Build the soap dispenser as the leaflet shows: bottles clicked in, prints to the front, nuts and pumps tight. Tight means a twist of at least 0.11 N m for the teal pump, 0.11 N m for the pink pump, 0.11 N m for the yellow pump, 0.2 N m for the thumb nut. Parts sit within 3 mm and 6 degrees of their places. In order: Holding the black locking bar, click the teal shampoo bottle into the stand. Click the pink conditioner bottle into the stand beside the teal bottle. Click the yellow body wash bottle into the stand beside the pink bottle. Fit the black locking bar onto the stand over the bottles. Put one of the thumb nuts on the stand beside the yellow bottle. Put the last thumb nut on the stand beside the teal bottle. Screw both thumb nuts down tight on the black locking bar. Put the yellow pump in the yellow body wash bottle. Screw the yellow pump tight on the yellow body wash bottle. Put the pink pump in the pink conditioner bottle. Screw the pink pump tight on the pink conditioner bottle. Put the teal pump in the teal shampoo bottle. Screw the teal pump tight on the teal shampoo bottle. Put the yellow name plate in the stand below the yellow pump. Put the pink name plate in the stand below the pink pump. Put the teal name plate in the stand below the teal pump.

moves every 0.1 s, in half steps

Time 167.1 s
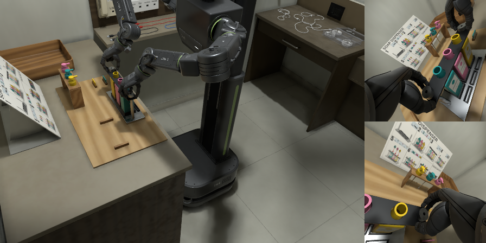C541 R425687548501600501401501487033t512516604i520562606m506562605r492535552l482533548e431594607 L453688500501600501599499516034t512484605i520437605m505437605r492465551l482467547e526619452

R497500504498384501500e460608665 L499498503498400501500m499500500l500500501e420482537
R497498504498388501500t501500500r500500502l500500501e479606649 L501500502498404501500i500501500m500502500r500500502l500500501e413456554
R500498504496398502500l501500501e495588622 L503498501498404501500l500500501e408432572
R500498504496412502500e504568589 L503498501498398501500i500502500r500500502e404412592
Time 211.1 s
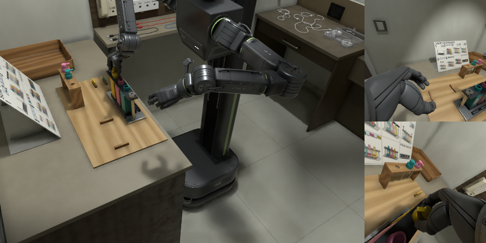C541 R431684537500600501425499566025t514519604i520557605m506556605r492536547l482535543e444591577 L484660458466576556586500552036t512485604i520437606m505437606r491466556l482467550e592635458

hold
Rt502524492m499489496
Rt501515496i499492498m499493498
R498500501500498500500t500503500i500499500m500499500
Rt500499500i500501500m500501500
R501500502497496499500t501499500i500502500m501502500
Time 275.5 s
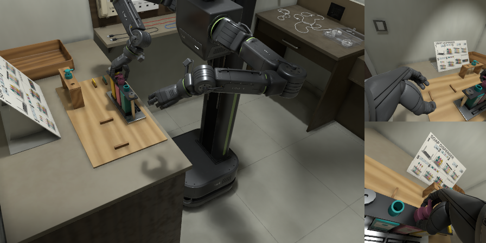C541 R439685524501600501401501490025t512521604i520559605m504557605r492533551l482533546e435600584 L484660458466576556586500552036t512485604i520437606m505437606r491466556l482467550e592635458

R497496504500628504500t503512497i499499500m501494498r500500498l500500498e579470401
R500496504500614504500t502509498i499500500m500496499r500500498e562492425
R500498504501594502500t501508498i500501500m500497499r500501498l500501499e552496440
R501498502500560500500t501506499i500501500r499501499
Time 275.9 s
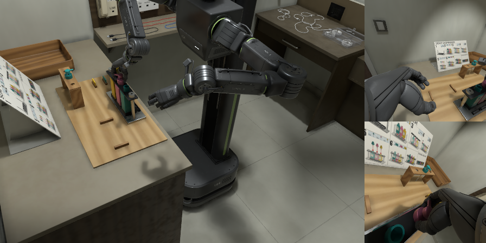C541 R439685524500600500416500555028t513519604i519561605m505558605r492533548l482533544e447596570 L484660458466576556586500552036t512485604i520437606m505437606r491466556l482467550e592635458

R501496502t501506499m500498499r499502500
R500496504500510500500t502511498i500498500m500495499r499501501l500501501
Rt503517496i500494499m500492497r500501501
Rt503520495i499493499m500491497r500501500l500501500
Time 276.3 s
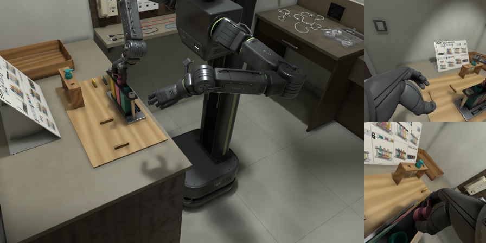C541 R439685524500600500424500565028t513519604i520561605m505557605r491535549l482534544e449595568 L484660458466576556586500552036t512485604i520437606m505437606r491466556l482467550e592635458

Rt503521494m500491497r500501499
Rt501511498i500498500m500496499r500500499
R499498503500498500500t500499500i500501500m500501500r500499500
R499496503500486500500t500499500i500502500
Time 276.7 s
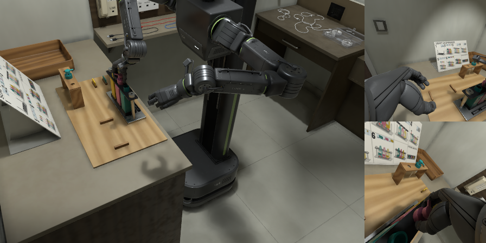C541 R439685524500600501424500565027t513519605i520560605m505557605r491536548l482535544e449595568 L484660458466576556586500552036t512485604i520437606m505437606r491466556l482467550e592635458

R501496502500462500500t500498500i500502500m500502500e483502519
R503494501500434500500t500498500i500503500m500502500e469502537
R503492501500410500500t500498500i500503500m500503500e473484546
R504494503500394500500t500494500i500507501m500509500r500500502l500500501e474476554
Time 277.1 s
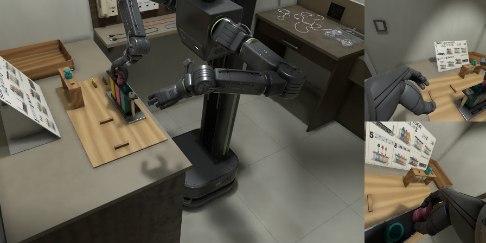C541 R439684524500600501407500537034t513516605i520564605m505560606r491535549l482535544e445594573 L483660458466576556586500552036t512485604i520437606m505437606r491466556l482467550e592635458

R504494503500386500500m500508500l501498503
R504498505499382498500t500496500i500502500r500499505l500499503e440512588
R502498504499382498500e426534605
R498500505497382499500r500499504l500500501
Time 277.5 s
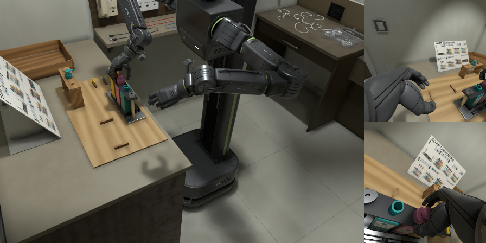C541 R439684524500600501403500478044t513511605i520568606m505568606r492534552l482534547e437594587 L484660458466576556586500552036t512485604i520437606m505437606r491466556l482467550e592635458

R498500505498384501500r500500502l500500501
R501500506498384501500l500500501e456536604
R502498504498386501500r500500501l500500501e462544597
R498498505499396498500l500500501e468544583
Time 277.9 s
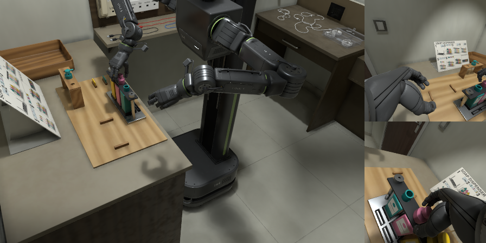C541 R439684524499600501440500420044t513511605i520567605m505568606r492534555l482534548e429600604 L484660458466576556586500552036t512485604i520437606m505437606r491466556l482467550e592635458

R495498504499412498500e481534558
R496500502497430499500l500500501e487526537
R498500501497446499500l501499502e490524522
R498498501497462499500
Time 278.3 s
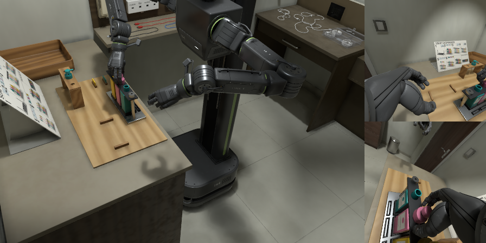C541 R439684524499600500491500400044t513511605i520567605m505568606r492533555l482533549e426605612 L483660458466576556586500552036t512485604i520437606m505437606r491466556l482467550e592635458

Rl501500501
hold
hold
hold
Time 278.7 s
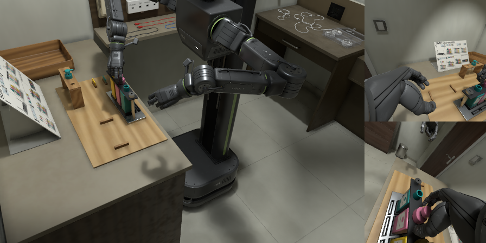C541 R438684524500600500500500400044t513511605i520567605m505568606r492533556l482533550e426605613 L484660458466576556586500552036t512485604i520437606m505437606r491466556l482467550e592635458

hold
R501500502t500505500i500495500m500494500
R502502499500502500500
R502504499500504500500t500505500i500495500
R502506499t500505500i500495500m500494500
